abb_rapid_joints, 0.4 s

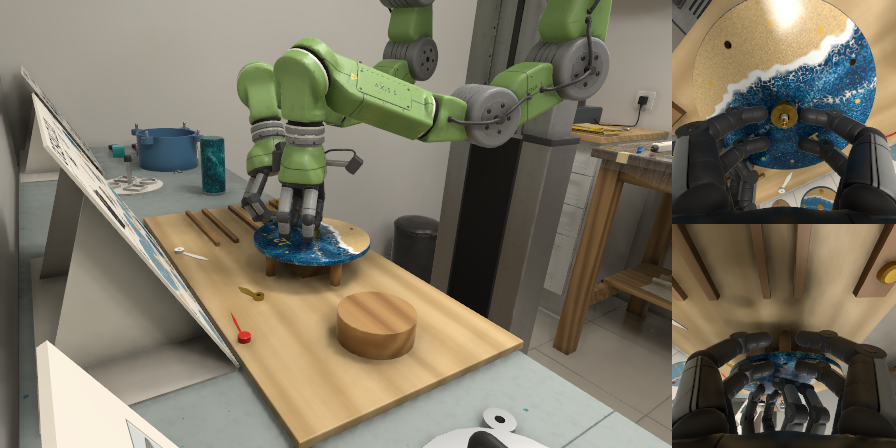R joints -11 -13 56 61 164 120 -25, 484 -16 56, 1 43 -90, -100 2 0, 23, tips 18 -20 131, 18 19 130, -18 19 131, -18 -19 131. L joints -17 -6 56 57 51 -136 -62, 498 71 66, 0 0 -100, 65 76 0, 32, tips 18 24 131, 18 -24 131, -18 -24 130, -18 24 130. Torso joints 726. Base. Camera 851 661 340, -54 -76 -35, -83 56 6
T_ROB_R: MoveAbsJ [-10.5,-13.3,56.0,60.6,164.0,119.9,-24.7], vmax, fine, tool0;
T_ROB_R: g_MoveTo 23.0;
T_ROB_R: Set_thumb [18.4,-19.5,131.1];
T_ROB_R: Set_index [18.4,19.5,130.5];
T_ROB_R: Set_middle [-18.4,19.3,130.6];
T_ROB_R: Set_ring [-18.4,-19.3,130.5];
T_ROB_L: MoveAbsJ [-17.0,-6.3,56.0,57.2,51.1,-136.3,-62.3], vmax, fine, tool0;
T_ROB_L: g_MoveTo 31.8;
T_ROB_L: Set_thumb [18.0,23.8,130.7];
T_ROB_L: Set_index [18.4,-24.0,131.2];
T_ROB_L: Set_middle [-18.4,-23.7,130.2];
T_ROB_L: Set_ring [-18.4,23.8,130.4];
Set_torso [725.8];
Set_base [0.0,0.0,0.0];

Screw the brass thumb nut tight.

T_ROB_R: MoveAbsJ [-10.6,-13.2,55.7,60.4,163.9,119.6,-24.6], vmax, fine, tool0;
T_ROB_R: g_MoveTo 23.1;
T_ROB_R: Set_thumb [18.4,-19.6,131.1];
T_ROB_R: Set_index [18.4,19.9,130.6];
T_ROB_R: Set_middle [-18.4,20.3,132.4];
T_ROB_R: Set_ring [-18.4,-20.0,130.5];
T_ROB_L: MoveAbsJ [-15.1,-9.7,64.5,49.4,47.5,-130.9,-17.2], vmax, fine, tool0;
T_ROB_L: g_MoveTo 31.9;
T_ROB_L: Set_thumb [18.0,24.0,130.0];
T_ROB_L: Set_index [18.4,-24.7,131.2];
T_ROB_L: Set_middle [-18.4,-23.5,130.3];
T_ROB_L: Set_ring [-18.4,23.3,130.7];
Set_base [-0.1,0.0,0.0];
